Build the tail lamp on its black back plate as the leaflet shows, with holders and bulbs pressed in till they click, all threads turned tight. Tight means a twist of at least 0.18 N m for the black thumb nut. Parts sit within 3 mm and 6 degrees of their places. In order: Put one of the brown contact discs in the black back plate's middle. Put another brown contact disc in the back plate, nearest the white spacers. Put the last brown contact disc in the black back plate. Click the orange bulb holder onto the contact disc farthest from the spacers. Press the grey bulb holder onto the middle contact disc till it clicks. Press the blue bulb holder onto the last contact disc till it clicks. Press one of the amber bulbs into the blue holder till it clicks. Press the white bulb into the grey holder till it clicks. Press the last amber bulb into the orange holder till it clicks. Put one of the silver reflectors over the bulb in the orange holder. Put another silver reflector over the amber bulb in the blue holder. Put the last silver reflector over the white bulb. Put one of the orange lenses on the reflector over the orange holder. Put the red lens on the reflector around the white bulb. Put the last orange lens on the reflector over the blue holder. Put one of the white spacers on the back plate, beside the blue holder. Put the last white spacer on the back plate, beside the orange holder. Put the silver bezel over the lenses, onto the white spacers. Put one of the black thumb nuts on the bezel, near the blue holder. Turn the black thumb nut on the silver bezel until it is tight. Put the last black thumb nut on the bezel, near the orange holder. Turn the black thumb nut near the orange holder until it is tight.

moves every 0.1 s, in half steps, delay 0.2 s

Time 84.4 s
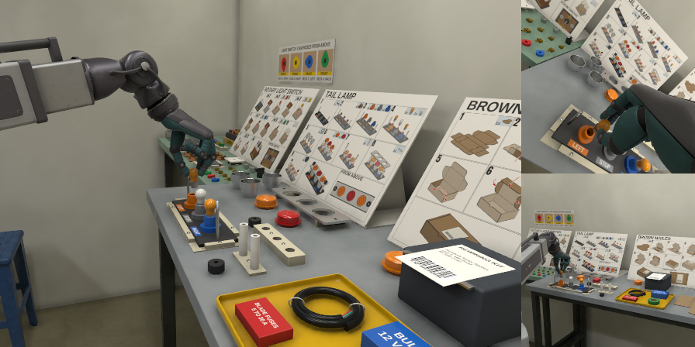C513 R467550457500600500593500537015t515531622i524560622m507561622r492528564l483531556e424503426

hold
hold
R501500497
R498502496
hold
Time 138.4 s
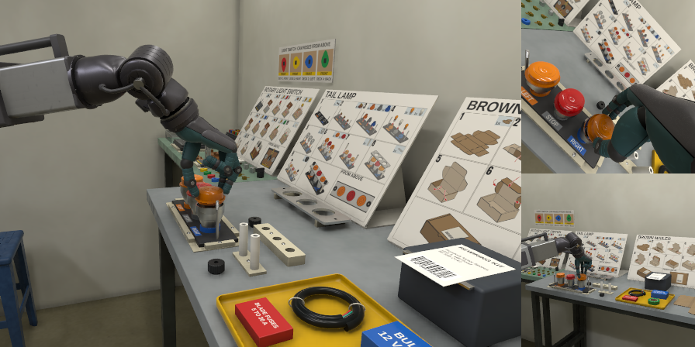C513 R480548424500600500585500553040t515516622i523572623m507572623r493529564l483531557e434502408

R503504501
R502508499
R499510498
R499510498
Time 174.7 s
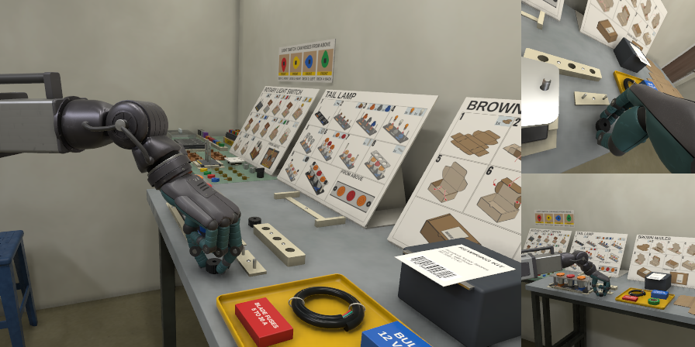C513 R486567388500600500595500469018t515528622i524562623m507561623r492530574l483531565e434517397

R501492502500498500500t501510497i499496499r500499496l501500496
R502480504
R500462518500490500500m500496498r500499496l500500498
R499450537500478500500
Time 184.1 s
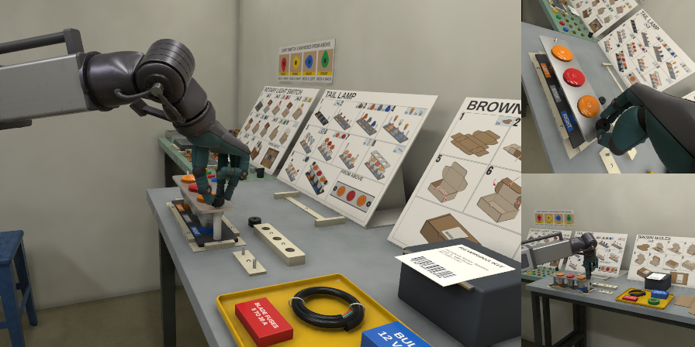C513 R484548413500600500563500577019t515530622i524564623m507565622r491531575l483531566e445501394

R498500501502602499500t502509498i499494499m499496499r500499496l501500496
R500500500502606499500t503510498i499493499r500499496l501500497
R500500500500606500500t504511496i499492498m500495498r500499496l501500497
R501500502500606500500t504513496m500494498r500499496l501500497
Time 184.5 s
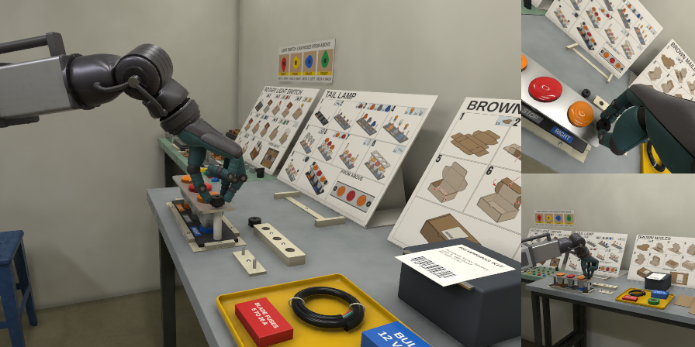C513 R484548414499600501598500517017t513531622i524563623m506564622r492529571l483531561e433502407

R501500502499606498500r500499496
R501500502500608500500t504512496r500500496l500500498
R503500501500608500500i498491498r500500496
R503500501498608501500
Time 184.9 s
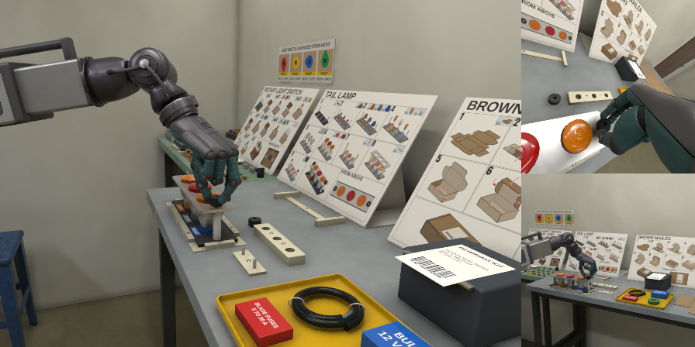C513 R484548414500600501581501441017t514532621i524563623m506564622r492528567l484531558e434502425

R503500501499606503500
R503500501501606502500
R502502499501608502500
R502502499500602504500
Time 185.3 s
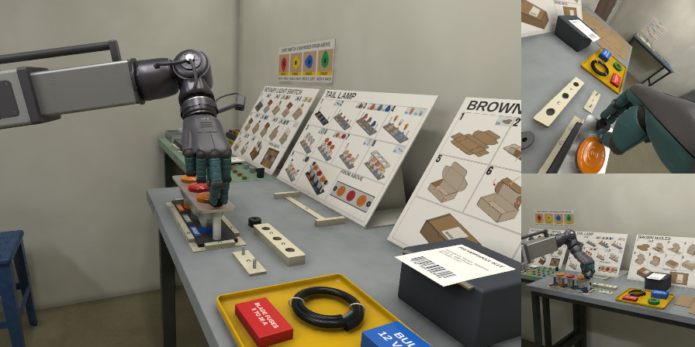C513 R484548414501600501513501401017t515532622i524563623m506564622r492528565l483530557e451501437

R502500499500562504500
R502500499499522503500
Rt503510497i499492498m500496499r500501498
Rt502508497i499493498m500498499
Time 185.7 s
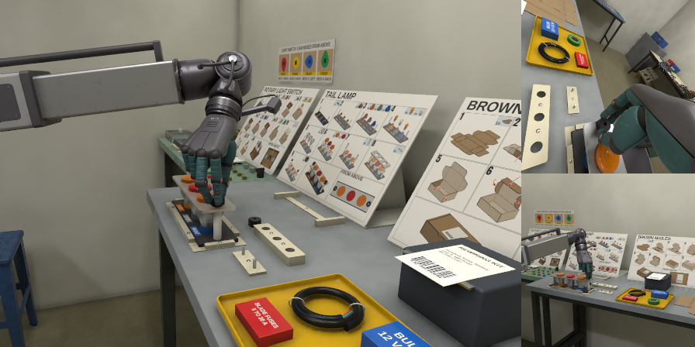C513 R484548414501600500465500406017t515531622i524563623m506563622r492528565l483530557e465501438

hold
hold
hold
hold
R502498499500494500500t502506498i499495499
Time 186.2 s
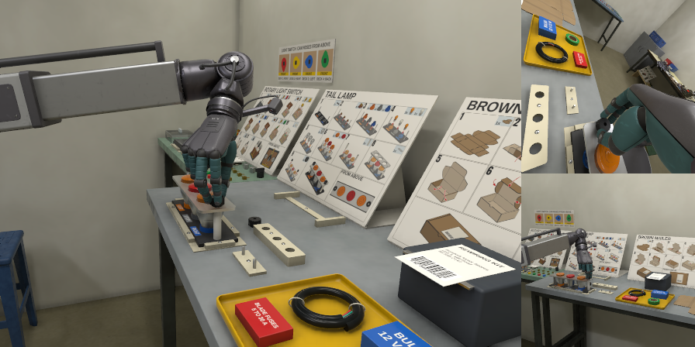C513 R484548414500600500465500406017t515531621i524563623m506564622r492529564l483530557e465501438

R502496499501482502500t501502500i500498500m500499500r500500499
R500496500501448502500t500499500i500501500m500501500r500500501
R500494500500414500500r499500500
R499494498499400498500m500501500r500500499
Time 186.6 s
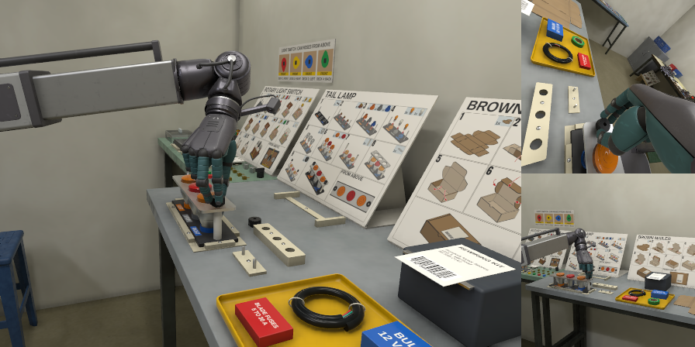C513 R484548414499600500484500401019t516530622i524564623m506564622r492529565l483530557e461501438

R499496498499396498500t500499500i500501500m500501500r500500499
R499496498501394497500t500497500i500502500m500503500
R500498500501394497500m500502500
R499500498501396497500i500503500m500502500r499501506l500500502
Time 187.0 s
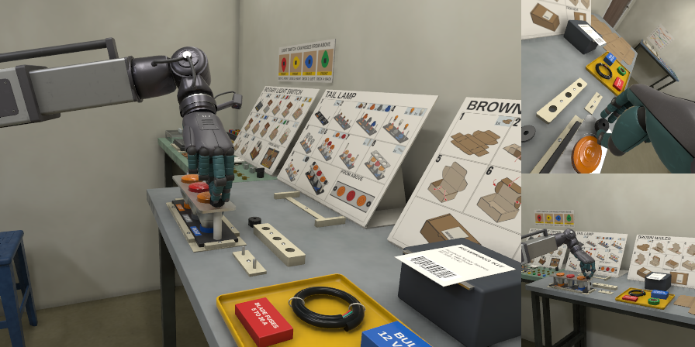C513 R484547414499600500558501419022t515529622i524566623m506566622r492529565l483530557e441500431

R499500498501396497500t500499500m500502500r499501507l500500508
R501500497501396497500t500499500r499501505l500500506
R501502497501396497500i499501500r500501503l499502509
R501504497501396497500r500501503
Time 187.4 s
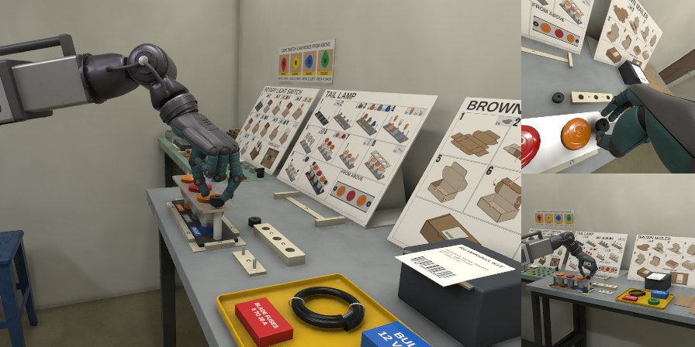C513 R484547414499600500599501484027t515526622i524569623m506569622r492530572l483530562e432501415

R503506496502396499500r500501503l500501505
R503506496502394499500r500501503l500501504
R504504498503402501500r500500502l500501502
R504502498503438501500r500500502l500501502
